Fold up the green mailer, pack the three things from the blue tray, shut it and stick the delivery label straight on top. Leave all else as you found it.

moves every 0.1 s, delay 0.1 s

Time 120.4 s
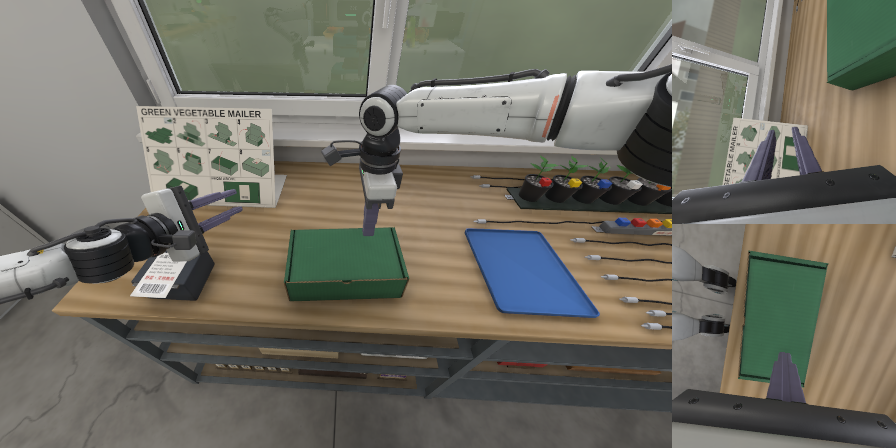C545 R521605351500600500497500600000e577522304 L441594365534532588518590460030e368547255 E500545

R519496514 L475502468510503508500
L472507457506501504500
L469510450504500502500
L468512446504501501500
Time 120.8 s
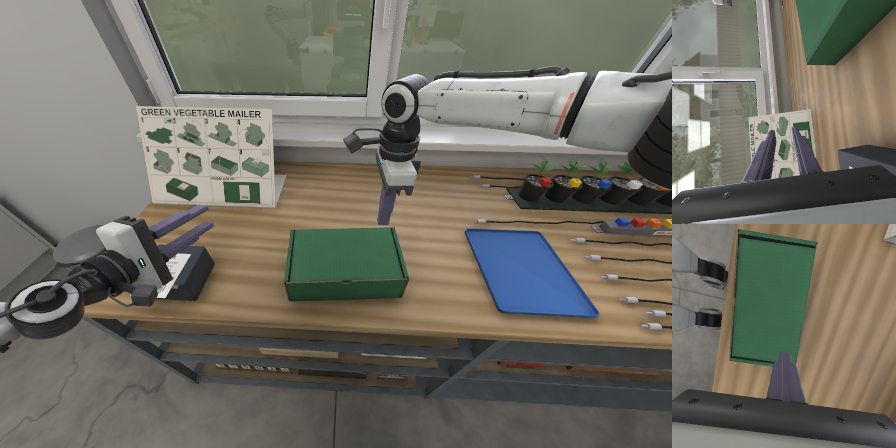C545 R529603357500600500497500600000e580524303 L428595351534522591503597475030e363544238 E500545

L468512445504501501500
L469513445503501501500
L469512446503501501500
L469512447504500501500
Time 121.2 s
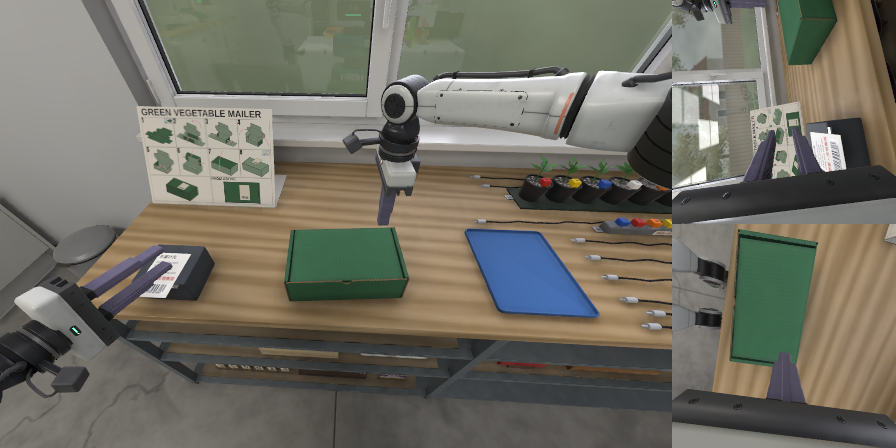C545 R529603357500600500497500600000e580524303 L414600327534518592500598480030e364532222 E500545

L475517461503500501500e501496495
L485525482e498514507
L493531501501500500500
L497534512501500500500
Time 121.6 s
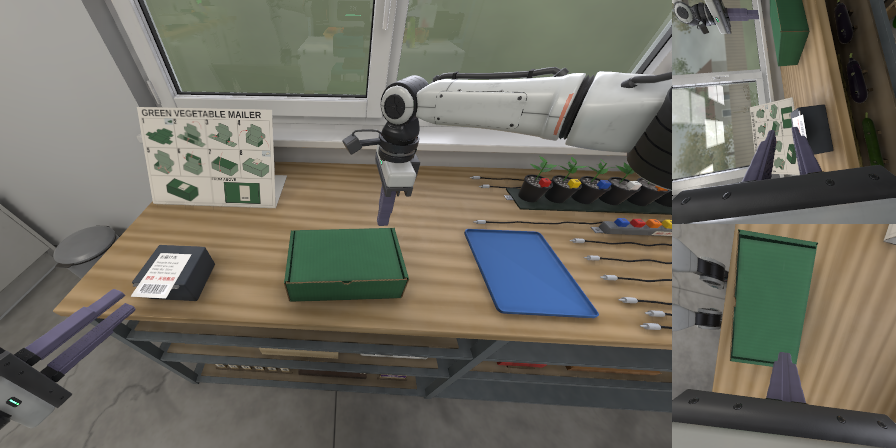C545 R529603357500600500497500600000e580524303 L404608310534515593499599484030e364529220 E500545

L499524512
L500511505
L500502501
hold
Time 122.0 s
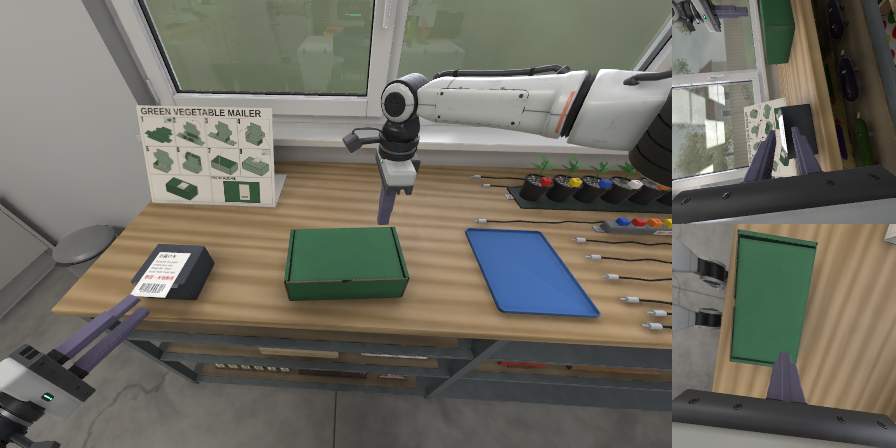C545 R529603357500600500497500600000e580523303 L403617314535514593499599485030e363538227 E500545

L500500500500500500492
L500500505
L501500511
L501499516
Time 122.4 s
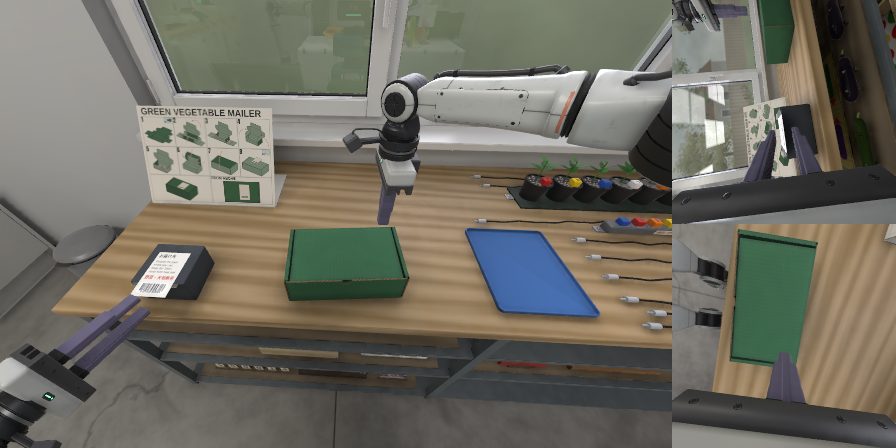C545 R529603357500600500497500600000e580523303 L403617314535514593499599485030e363539227 E500545

L501500516
L501500512
hold
L499500501
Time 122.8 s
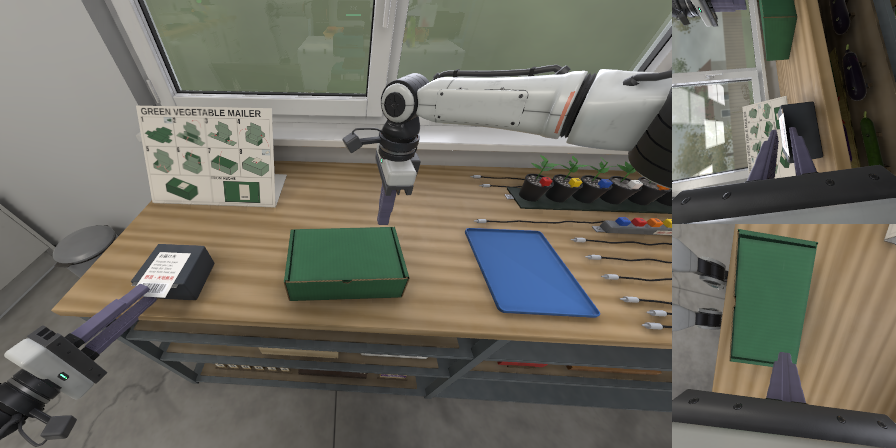C545 R529603357500600500497500600000e580523303 L404617321535514593499599485022e363540229 E500545

L499500500500500500478
hold
hold
hold
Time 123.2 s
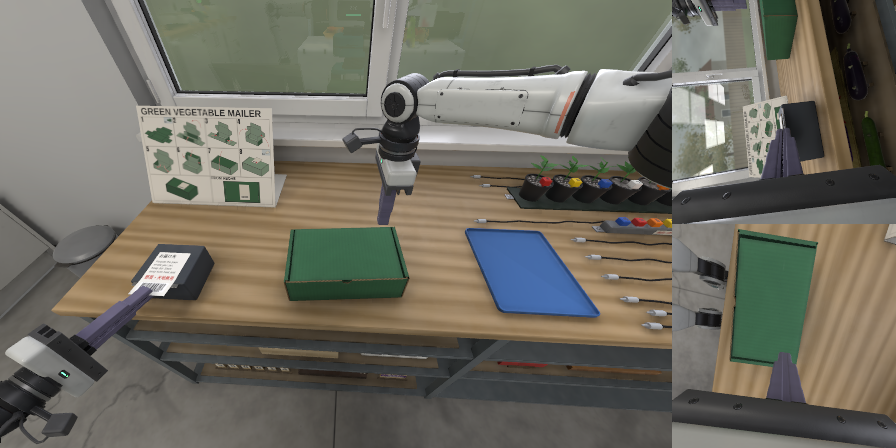C545 R529603357500600500497500600000e580523303 L403617321535514593499599485000e363540229 E500545

L500495500
L500487500
L500475500
L501467500
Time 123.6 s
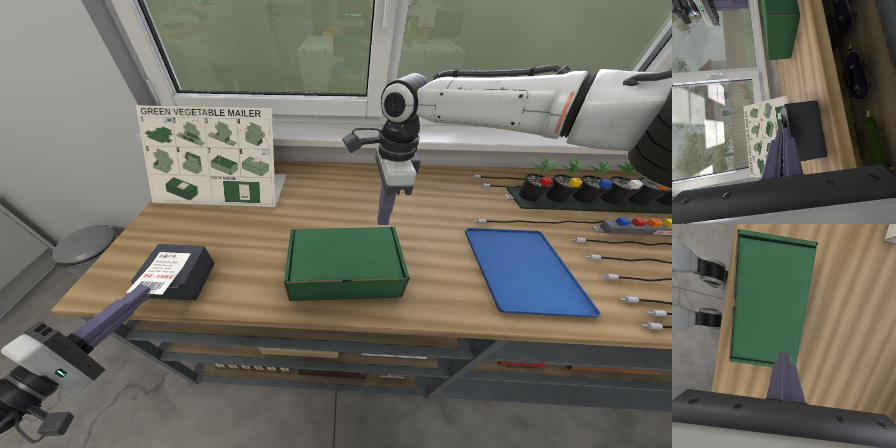C545 R529603357500600500497500600000e580523303 L403614321535514593499599485000e363538227 E500545

L506465501
L513470503500500500500
L529481505500499500500
L544492507
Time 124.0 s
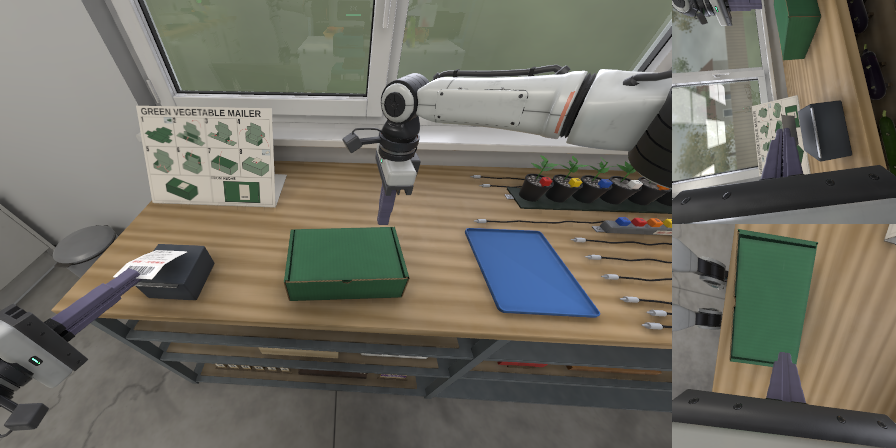C545 R529603357500600500497500600000e580523303 L406601322534515593499599484000e364529220 E500545

L554499508501499500500
L558501509
L560501509500498500500
L560500509
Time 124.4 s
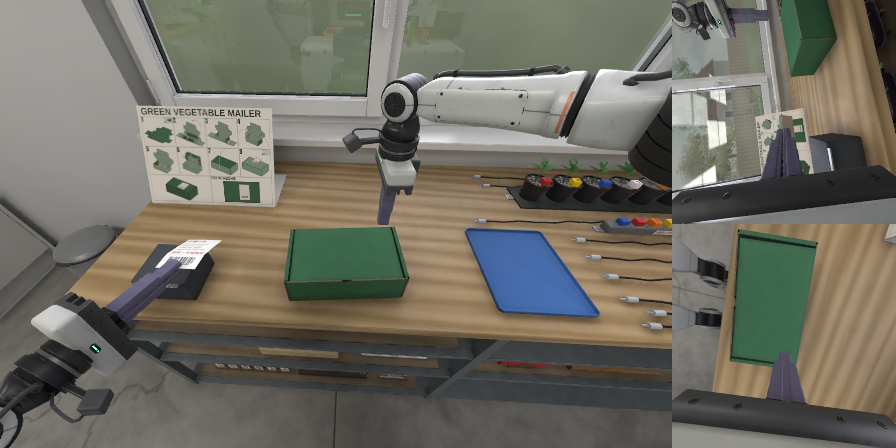C545 R529603357500600500497500600000e580523303 L428599325533514593500599485000e363538228 E500545

L559501508e512542551
L559501508500499501500e520545555
L559501509500498501500e529548556
L559502508e539548553
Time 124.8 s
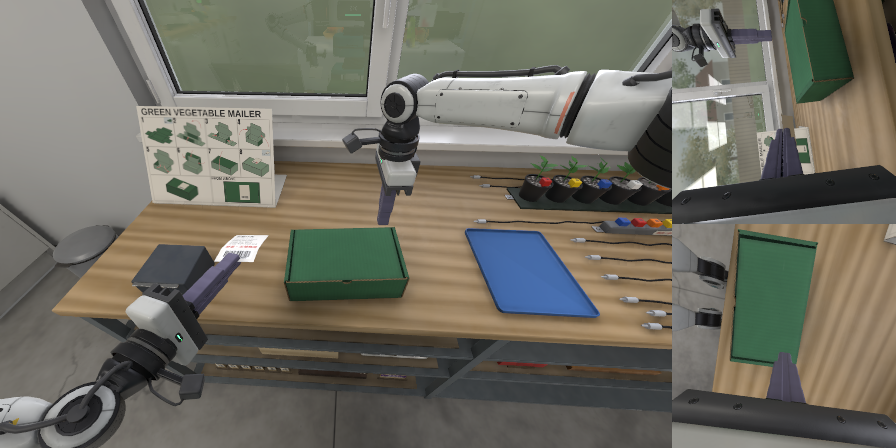C545 R529603357500600500497500600000e580523303 L455599329531514594500599485000e368558250 E500545

L560500509500499500500e546544550
L560500509e553540544
L561500508500499500500e558536538
L560500508e561530531
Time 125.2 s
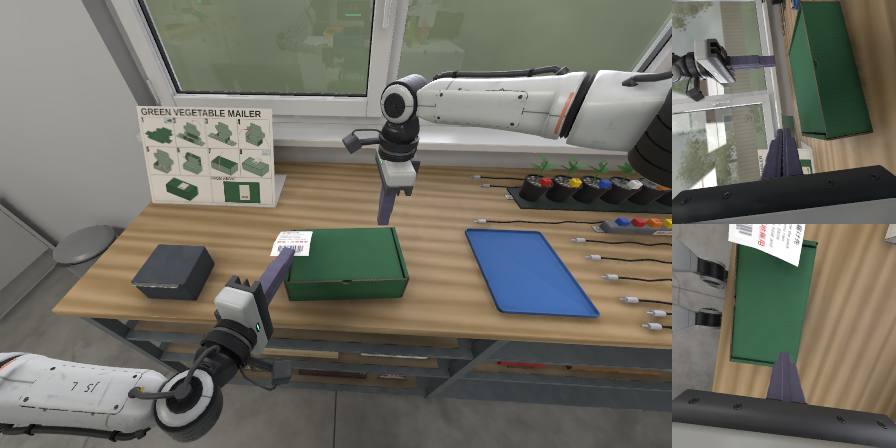C545 R529603357500600500497500600000e580523303 L481599333528515595500599485000e388577271 E500545

L558501508500499499500e560524524
L552504507e555519517
L536511503500500500500e537513507
L519519500e519510499
